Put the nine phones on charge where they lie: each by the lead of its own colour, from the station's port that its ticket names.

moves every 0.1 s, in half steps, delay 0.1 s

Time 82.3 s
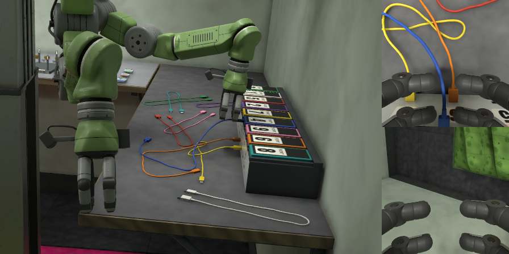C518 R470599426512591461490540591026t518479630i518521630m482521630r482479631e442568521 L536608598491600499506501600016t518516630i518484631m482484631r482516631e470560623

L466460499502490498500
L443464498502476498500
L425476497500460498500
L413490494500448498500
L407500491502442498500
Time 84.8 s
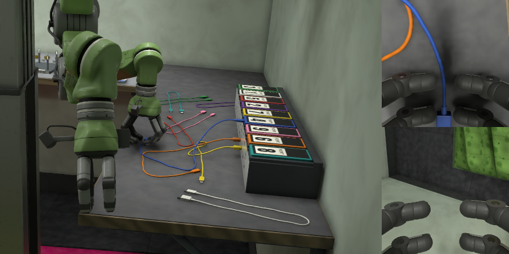C518 R470599426512591461490540591026t518479630i518521630m482521630r482479631e442568521 L475631594499600498405500531015t518516630i518484631m482484631r482516631e419586644

L498512502
hold
hold
L500506502500500500500t500498500i500503500m500502501r500498501
Lt500495500i500505500m500504500r500496500
L498506502i500505500m500504500
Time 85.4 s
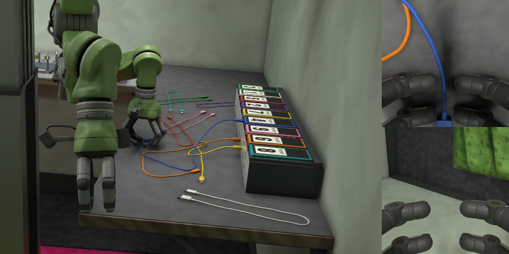C518 R470599426512591461490540591026t518479630i518521630m482521630r482479631e442568521 L475632594500600498405500531015t518515630i518485631m482485630r482516630e418586644

Lt500496500i500505500m500505500r500496500
Lt500497500i500505500m500504501r500496501
Lt500497500i500505500m500504501r500496501
Lt500497500i500505500m500504500r500496500
Lt500496500i500505500m500505500r500495500
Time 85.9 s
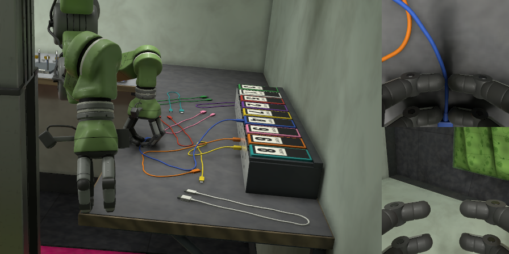C518 R470599426512591461490540591026t518479630i518521630m482521630r482479631e442568521 L475632594500600498405500531001t518509630i518492631m482490630r482510630e418586644

Lt500496500i500505500m500502500r500500501
Lt500496500i500506500m500499500r500501500
Lt500497498i500506497m500505498r500495498
Lt500496497i500507496m500507497r500493497
Li500507495
Lm500506497
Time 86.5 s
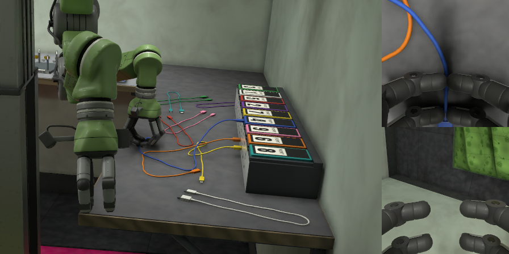C518 R470599426512591461490540591026t518479630i518521630m482521630r482479631e442568521 L475632593500600498405501531000t518508631i518494632m482492631r482509631e418586644

hold
L498506502
L498504502
L498498502
L498490502
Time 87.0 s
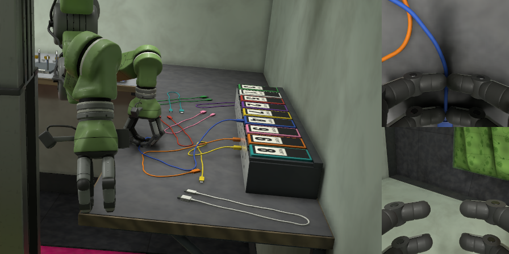C518 R470599426512591461490540591026t518479630i518521630m482521630r482479631e442568521 L475632594500600498405500531000t518508631i518493631m482493631r482508631e418586644

L498484502
L498482502
L498480500
L498480500
hold
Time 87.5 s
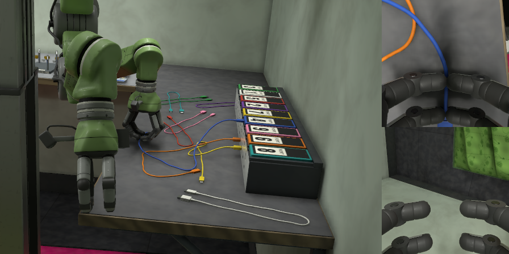C518 R470599426512591461490540591026t518479630i518521630m482521630r482479631e442568521 L475627594500600498405500531000t518508631i518493631m482493631r482508631e419586643

L500498502
hold
hold
L503480506500510500500
L507456507502522500500
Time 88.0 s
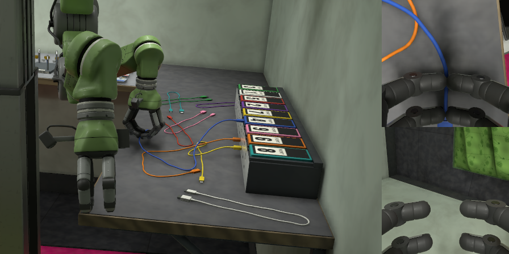C518 R470599426512591461490540591026t518479630i518521630m482521630r482479631e442568521 L475625594500600498405500532000t518508631i518493631m482493631r482508631e419585643

L507438509502530500500
L509428511502536500500
L518428516502540500500
L529430525502542498500
L546444538502546498500
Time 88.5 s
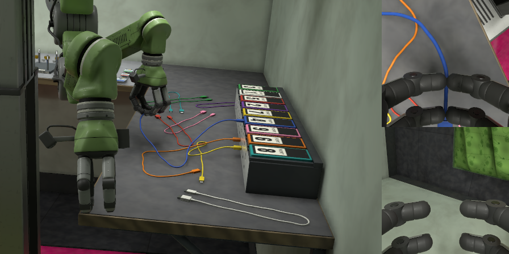C518 R470599426512591461490540591026t518479630i518521630m482521630r482479631e442568521 L479606597499600500420499560000t518508631i518493631m482493631r482508631e422574641

L561466550502546498500
L572486557502546498500
L577496563502548498500
L579500567502546496500
L579502567502546496500
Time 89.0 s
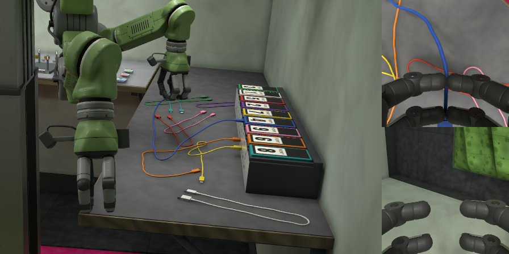C518 R470599426512591461490540591026t518479630i518521630m482521630r482479631e442568521 L497600612500600501453499588000t518508631i518493631m482493631r482508631e427564637

L579502565502546496500
L579500565502546496500
L575508563502544496500
L566520560499540494500
L551542549500530496500
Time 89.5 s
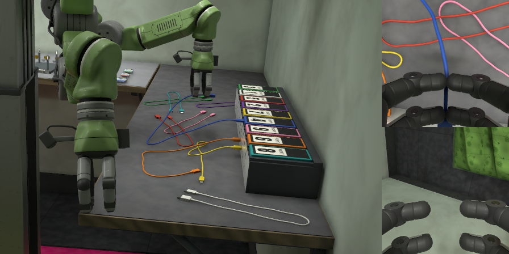C518 R470599426512591461490540591026t518479630i518521630m482521630r482479631e442568521 L517601629502600501493499600000t518508631i518493631m482493631r482508631e441561636

Re500500498 L532566537502518496500e511502507
L521580526502510496500e500510504
Re500496502 L516586517
L519574510
L528552503
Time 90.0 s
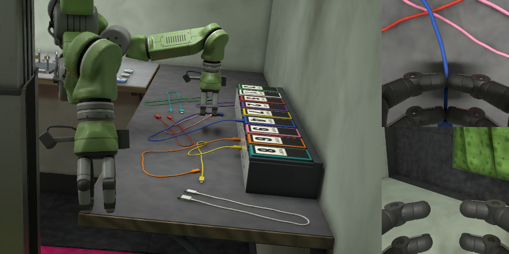C518 R470599426512591461490541591026t518479630i518521630m482521630r482479631e442569521 L525620637503600501506499600000t518508631i518493631m482493631r482508631e446565637

L530536499
L526520497
L514508499
L504502500
hold
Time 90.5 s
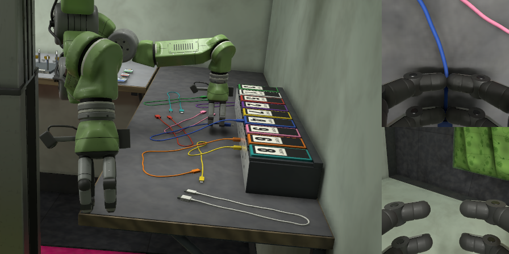C518 R470599426512591461490540591026t518479630i518521630m482521630r482479631e442568521 L532626637504600501506499600000t518508631i518493631m482493631r482508631e452567637

hold
hold
L500502502
L506502501
L512500499
L512500499
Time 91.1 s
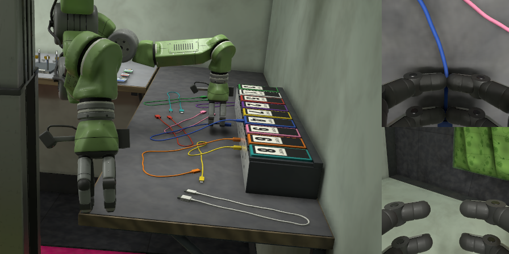C518 R470599426512591461490540591026t518479630i518521630m482521630r482479631e442568521 L532626637504600501506499600000t518508631i518493631m482493631r482508631e452567637

L510500501
L508502501
L508502501
L510502501
L512502501
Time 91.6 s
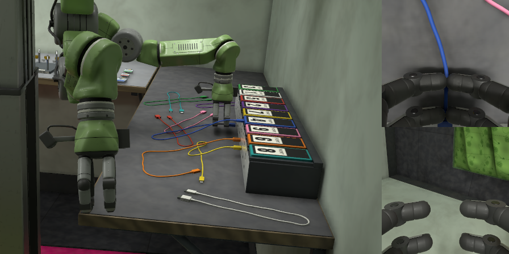C518 R470599426512591461490540591026t518479630i518521630m482521630r482479631e442568521 L536626637504600501506499600000t518508631i518493631m482493631r482508631e456566637

L514500501
L516498500t500495497i500508495m500507496r500493496
L520498500i500509495
L520500500t500494496i500510494m500508495r500492495
L514500501i500511494m500509495r500491495
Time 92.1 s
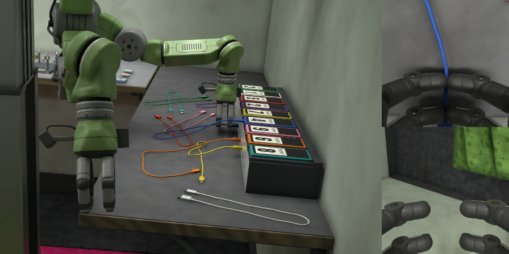C518 R470599427512591461490540591026t518479630i518521630m482521630r482479631e442568521 L538626636504600501506499600000t518508631i518493631m482493630r482508631e459566637

L510500501500500498500t500493495i500511493m500510494r500490494
L502500502i500512492m500511494r500489494
L494500503t500492494i500513491m500511493r500488493
L492500501i500514491m500512492
L494500501t500491494m500513492r500487492
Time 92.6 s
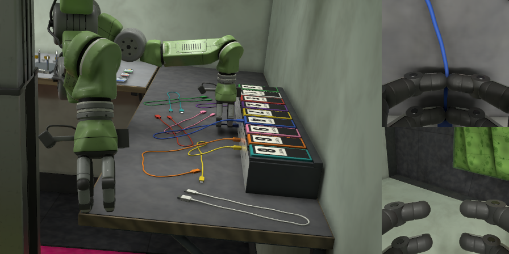C518 R470599426512591461490540591026t518479630i518521630m482521630r482479631e442568521 L538626637505600501506499600000t518508631i518494631m482493631r482508631e458566637

Li500515490m500514491r500486491
Lt500490493i500516489
R500502504t500504500i500497500m500497500r500503500 Lm500515490r500485490
R518502516500494500500t500505500i500495500m500495500r500505500 Lt500494495i500510492m500509493r500490493
R537500532502490502500r500505500 Lt500502498i500499497m500500498r500500498
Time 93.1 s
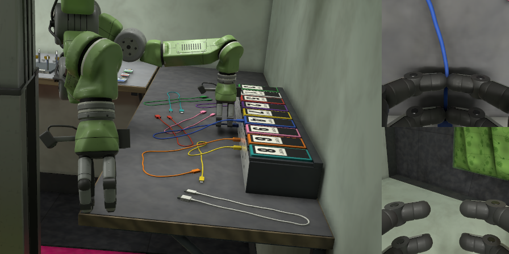C518 R470599427512591461490540591025t518480631i518521630m482521630r482479631e442568521 L538626636504600501506499600000t518508631i518494631m482493631r482508631e458566637

R559500550504484502500t500502499i500497499m500497499r500503499 L494498503t500507500i500492499m500492500r500507500
R572502561504480502500t500508495i500488493m500488493r500512493 L492492503t500508500i500490500m500491500r500508500
R579500565504480502500t500499499i500498499m500498499r500502499 L488478503
R581502566506480501500t500504498i500490496m500490496r500511496 L480464506i500496501
R583502566504478500500t500496503i500505504m500505504r500495504 L468456521498500502500m500499500r500501500
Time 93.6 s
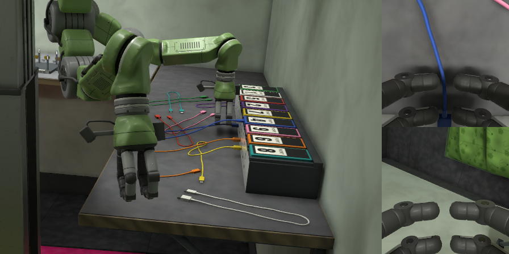C518 R487599440515593465476537590007t518488627i518511627m482511627r482490627e444568526 L537624637505600501506499600014t518515630i518485630m482485630r482515630e457565637

R581502568504478500500 L459454536498500504500
R575500571506478501500 L460450544499500506500
R572500575506478501500t500499501 L466442548501500506500t500499500
R568502580504478502500 L472438543
R565502584504478502500 L474440541502500504500
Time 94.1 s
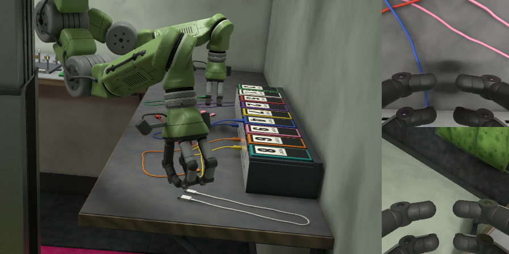C518 R509599459520594473458533584015t518484630i518515630m482515630r482485631e447568529 L528609646502600500506500600016t518516630i518484631m482484630r482516630e451561639

R559502587504478502500 L467458555506500501500
R555502591504478504500 L457478573508500501500
R547500594504478504500 L450494583508500501500
R544500596504478502500 L447500590508500501500
R538502599504478502500 L447502594510500501500
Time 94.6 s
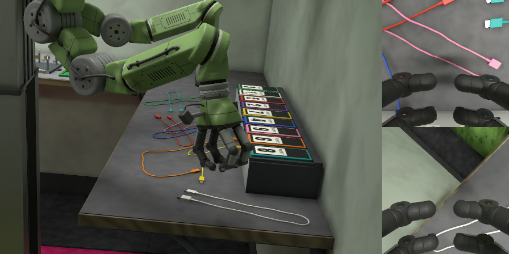C518 R526599483521596480440529575015t518484631i518515630m482515630r482485631e450567532 L518599662501600505506495600015t518515630i518484631m482484630r482516630e444556642

R534502599504480504500e503496508 L447502592510500501500e479512508
R528502602504480504500e505488514 L447502592510500501500e485516510
R522502602504478504500e503490514 L449504591510500501500
R514502603504478504500 L449502591510500499500
R508502606504478504500 L447502592510498499500
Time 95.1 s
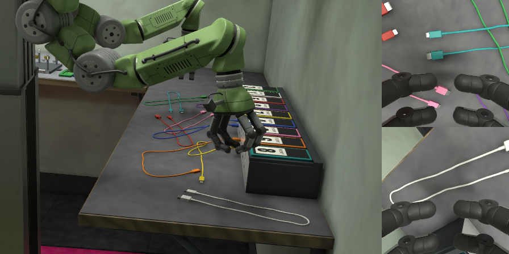C518 R535600511521597486426525562015t518484631i518515630m482515630r482485631e451565536 L504599688501599513506487599015t518515630i518484631m482484630r482516630e438559644

R504500604504478504500 L445502590510498501500
R498500605504478504500 L442502588510500501500
R486502602502480504500 L440502586510500501500
R474504599503480506500 L436502583510500499500
R461502594503478506500 L431502577510500499500
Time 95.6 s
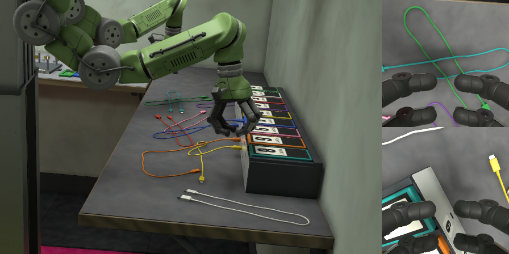C518 R535600540519598492414520546015t518484631i518515630m482515630r482485631e451565540 L489600713502598520505480598015t518515630i518484631m482484630r482516630e436560647

R451502591505478506500 L427500574512500501500
R445502590504478504500 L422500570512500501500
R442502588502478504500 L418502566510500499500
R440502588503480506500 L416502563510500499500
R442502588503480506500 L413502555510500501500
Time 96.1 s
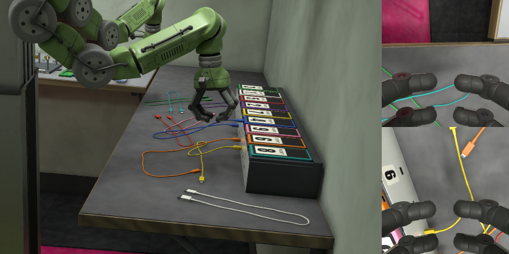C518 R522600566516599497405516528015t518484631i518515630m482515630r482485631e445565542 L469600733503596529505471596015t518515630i518484631m482484630r482516630e433562650

R445502590501478506500 L411500551510498501500
R447502590501478506500 L408500549510498499500
R449502591503478506500 L408502547510500499500
R449504593503480506500 L410502545510500501500e487496513
R453506593501480506500 L425502537508500501500
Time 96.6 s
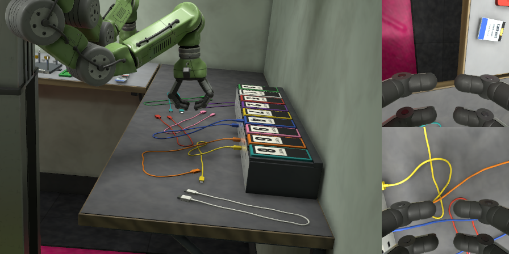C518 R508600592512599500401511508015t518484631i518515630m482515630r482485631e444564545 L445600748504593536505463593015t518515630i518484631m482484630r482516630e429564653

R455510595501478506500 L444500528506500501500
R459522592501480506500 L469500513
R465534590501480506500
R468542588501480506500
R471546589502482504500 L500502498
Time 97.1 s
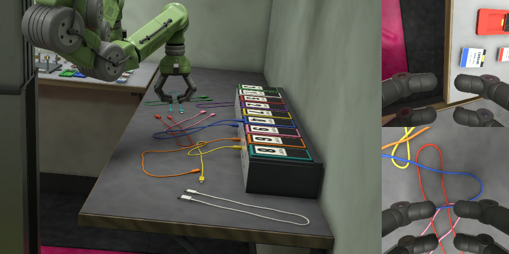C518 R496604617506600500401506489015t518484631i518515630m482515630r482485631e449564557 L432600755503592540505460591015t518515630i518484631m482484630r482516630e427563655

R471546591502482504500
R473546591500482504500
R475546593500482504500
R479544589502482504500
R483540572502484504500
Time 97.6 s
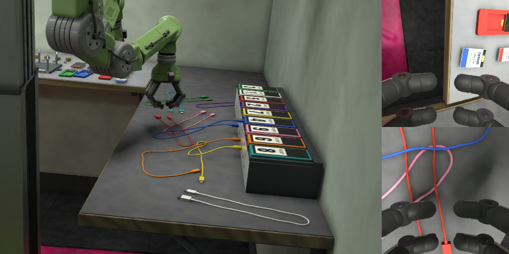C518 R488616643502600499404502472015t518484631i518515630m482515630r482485631e454565574 L432600755503591540505460591015t518515630i518484631m482484630r482516630e427563655

R487532552502488502500
R495518527
hold
hold
hold
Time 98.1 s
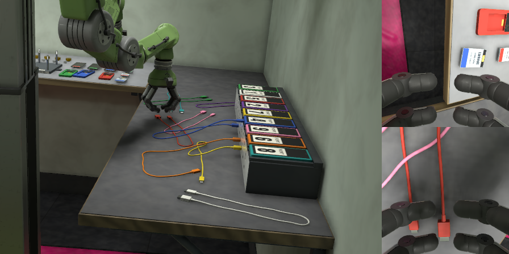C518 R485623655500600499407500463015t518484631i518515630m482515630r482485631e455563584 L433600755503591540505460591015t518515630i518484631m482484630r482516630e427563655

R500502500
hold
L498500496
hold
hold
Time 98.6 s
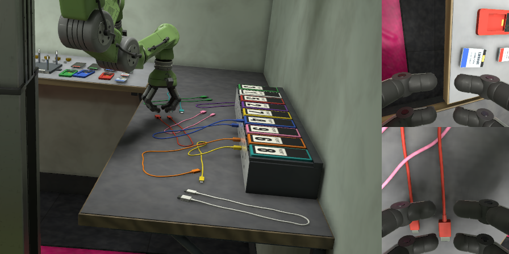C518 R485623655500600500407500463015t518484631i518515630m482515630r482485631e455564584 L432600755503592540505460591015t518515630i518484631m482484630r482516630e427563655

hold
L500500498
hold
R500506496
R501518494500498500500
R503528494
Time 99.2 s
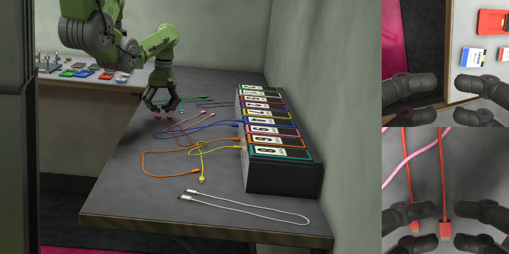C518 R485623655501600500407500463015t518484631i518515630m482515630r482485631e455564583 L433600755503591540505460591015t518515630i518484631m482484630r482516630e427563655

R503534494
R501532494500500500500
R500524496
R498518498
R498514498
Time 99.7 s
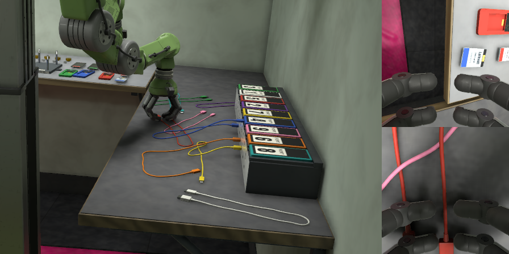C518 R486631654500600499407500463015t518484631i518515630m482515630r482485631e456566583 L433600755503591540505460591015t518515630i518484631m482484630r482516630e427563655

R498508496
R498508496
Rr500499501
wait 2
Rt500506500i500495500m500495500r500504501
Rt500505500
